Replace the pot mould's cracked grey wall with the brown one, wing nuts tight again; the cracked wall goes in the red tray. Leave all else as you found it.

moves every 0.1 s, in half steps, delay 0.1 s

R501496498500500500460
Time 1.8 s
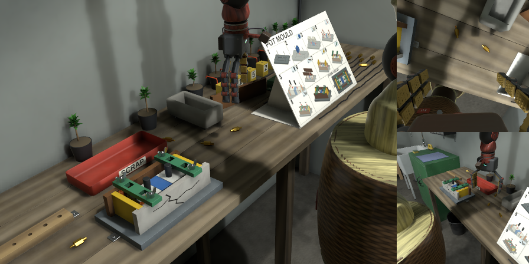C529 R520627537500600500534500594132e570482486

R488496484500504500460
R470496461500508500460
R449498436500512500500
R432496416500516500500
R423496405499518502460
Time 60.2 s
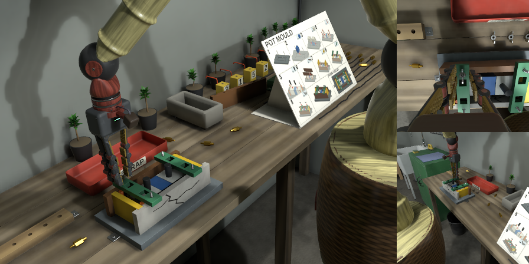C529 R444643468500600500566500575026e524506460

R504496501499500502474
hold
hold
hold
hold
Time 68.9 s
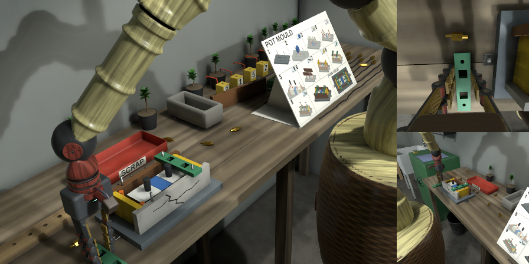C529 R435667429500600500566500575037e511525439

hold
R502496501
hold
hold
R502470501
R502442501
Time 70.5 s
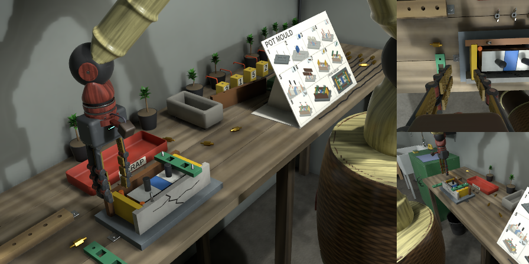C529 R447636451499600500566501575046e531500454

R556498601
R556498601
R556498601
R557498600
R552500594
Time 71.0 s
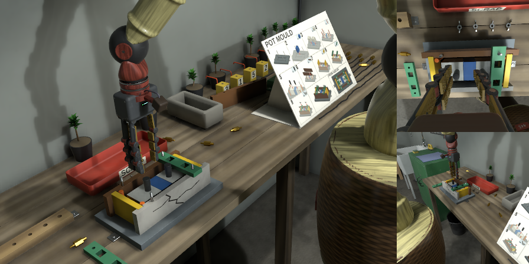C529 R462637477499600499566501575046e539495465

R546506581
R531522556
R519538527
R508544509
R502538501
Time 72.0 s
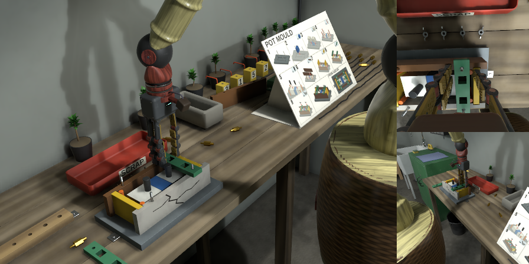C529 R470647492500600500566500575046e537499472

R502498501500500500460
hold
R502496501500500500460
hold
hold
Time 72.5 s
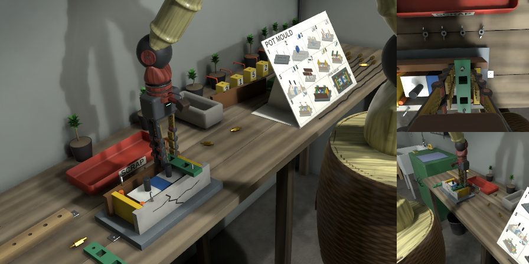C529 R470647492500600500566500575031e537499472

hold
hold
hold
R504482501
R504464501
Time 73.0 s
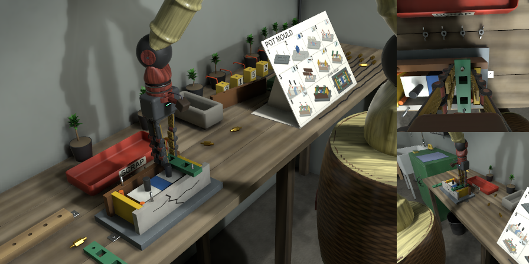C529 R470647492500600500566500575031e537499472

R507444504
R517438512
R549454532
R576476551
R596494562
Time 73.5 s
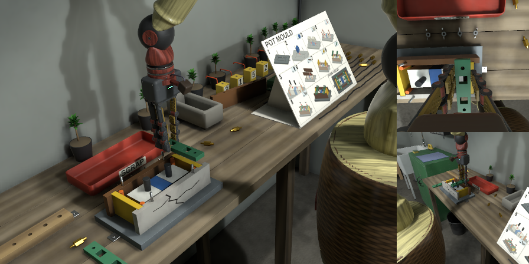C529 R476636496500600500566500575031e548491473

R595498565
R593508563
R587522557
R559556538
R530588518
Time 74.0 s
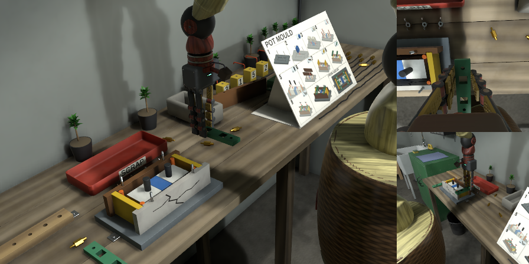C529 R500641512499600500566501575031e556490480

R509606505
R502600501
R503576499
R503550497
R503532499
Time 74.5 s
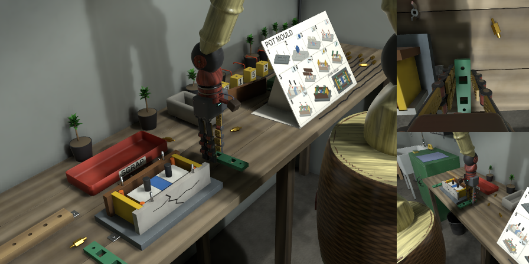C529 R501663512500600500566500575031e544502487

R503526499499500502515
hold
R500502500
hold
hold
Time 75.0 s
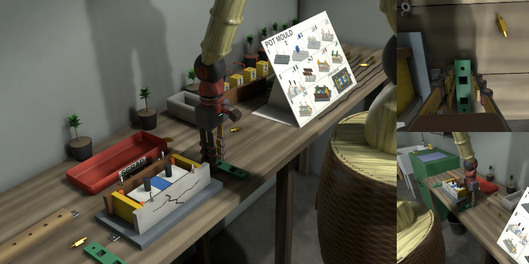C529 R501667512500600500566500575042e542505488

hold
hold
hold
R502476501500500500477
R502448501
R502416501
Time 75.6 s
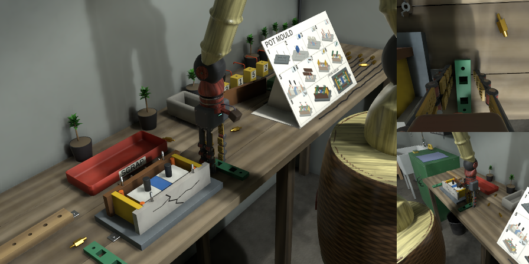C529 R500664512500600500566500575046e545502487

R503400499500498500500
R500392494500494500500
R492396485501486498500
R478426457499460497500
R462458427499432497500
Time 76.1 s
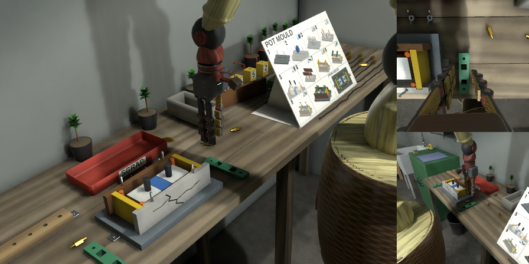C529 R499638509499600501555500583022e557488477

R452484407501414498500
R447492402500410500500
R450496400498408499500
R451496403498408499500
R453498403497408501500
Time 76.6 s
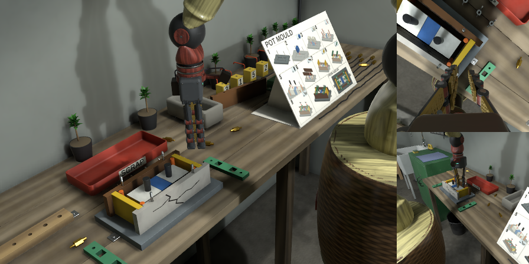C529 R487636487500600501488499599023e552488466

R452500405497410501500
R455504415497418501500
R464512428498432499500
R480526456497458501500
R493532483497482501500
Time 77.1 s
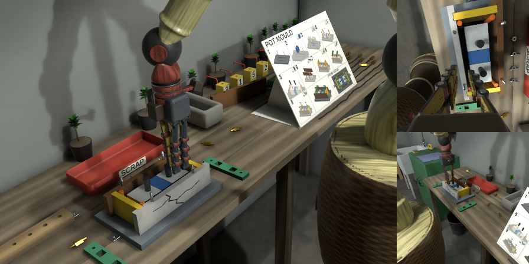C529 R475638465501600501427500569023e544492458

R502522501
R501506503499500502500
hold
hold
hold
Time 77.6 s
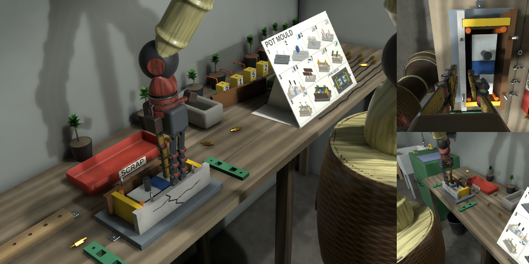C529 R475643464500600500425500566023e543493458

hold
R502510501
R503522499
R504530499
R502526501
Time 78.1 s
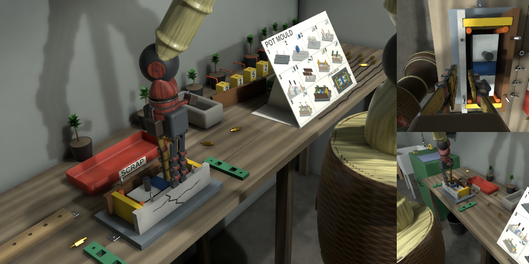C529 R475646464500600500425500566023e540496458

R504524501
R504520501
R502510501
hold
hold
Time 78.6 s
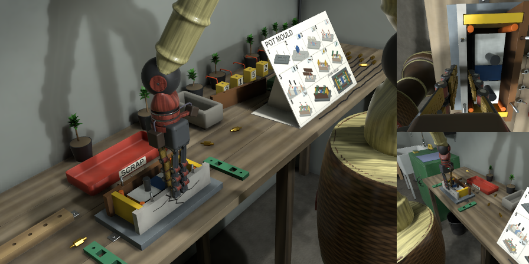C529 R475652464500600500425500566023e538498458

R504496501500500500477
hold
hold
hold
hold
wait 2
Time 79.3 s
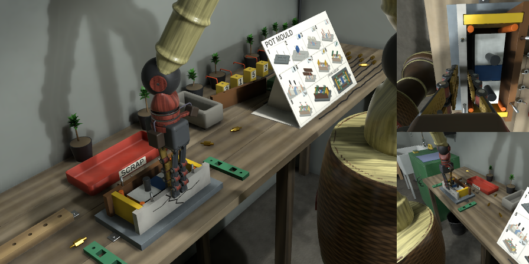C529 R475652464500600500425500566015e538498459

hold
hold
hold
hold
hold
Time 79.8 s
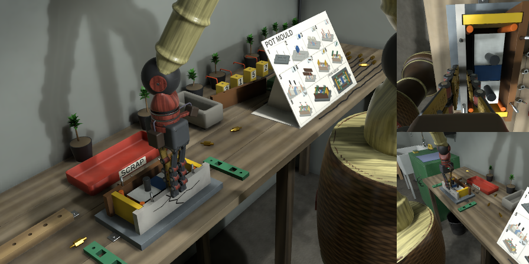C529 R475652464500600500425500566014e538498458

R502484501
R502468501
R502448501
R504434501
R504424501
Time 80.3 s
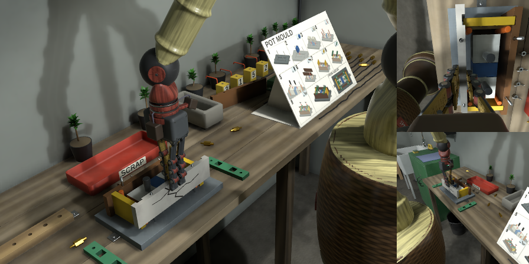C529 R475643464500600500425500566014e543493458

R504420501
R502420501
R497422503
R463440518
R424464535
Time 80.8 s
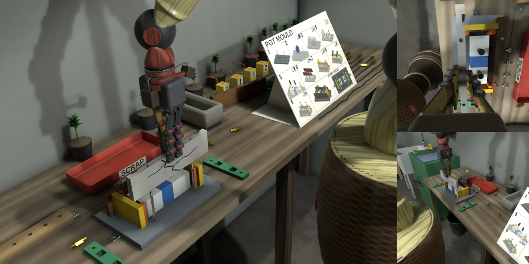C529 R473624465500600500425499566014e551486458

R393490548
R383506553
R380510555
R383508553
R385506554
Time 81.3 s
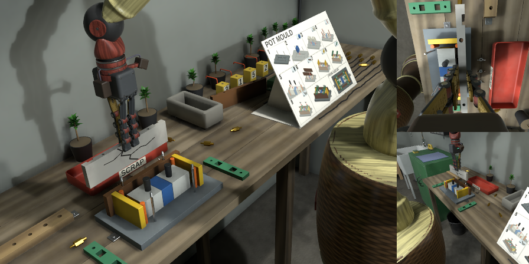C529 R443625478501600500425501566014e530500464

R382508555
R383510553
R385510552
R402508545
R424504535
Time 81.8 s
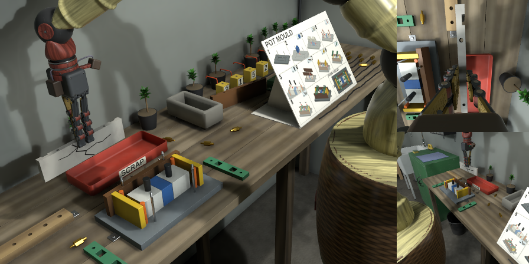C529 R411629492501600500425501566014e510522472

R460500519
R489494507
hold
R504492499
hold
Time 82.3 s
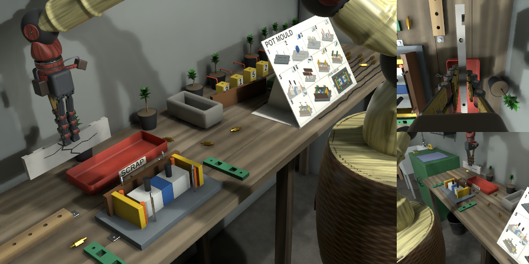C529 R408629494500600500425500566014e507527473

hold
R501498503
R502496501
hold
hold
hold
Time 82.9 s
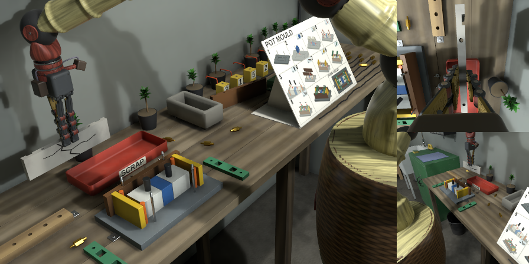C529 R407629494500600500425500566014e506528473

R522502524
R542510547
R562514570
R572516579500502500500
R574518586
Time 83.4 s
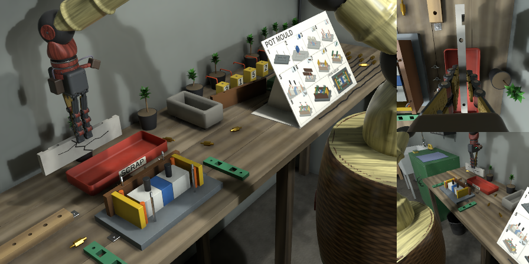C529 R418633506499600500425500566014e512522479

R571524581
R557536564
R540550546
R522564524
R510564509
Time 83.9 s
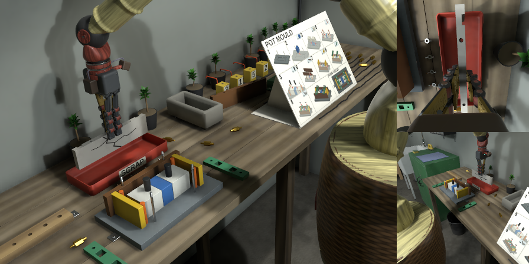C529 R430645521500600500425500566014e515523487

R504550499
R503532499
R503522499
R502518501499500502518
R502510501
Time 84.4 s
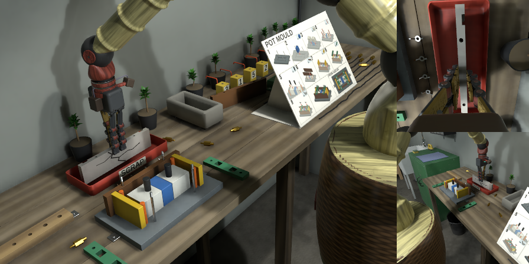C529 R430655521500600500425500566014e513528488

hold
hold
hold
Re486508506
hold
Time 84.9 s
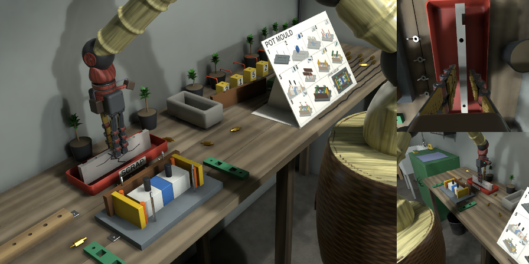C529 R430656521500600500425500566032e513528488

hold
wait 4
R506494500
hold
hold
hold
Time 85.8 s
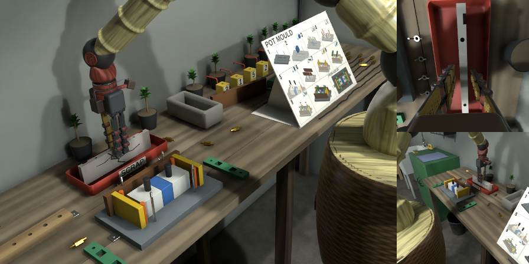C529 R431655521499600500425499566032e513527488

hold
R502470501500500500508
R504442501
R508410507
R520404517500502500500
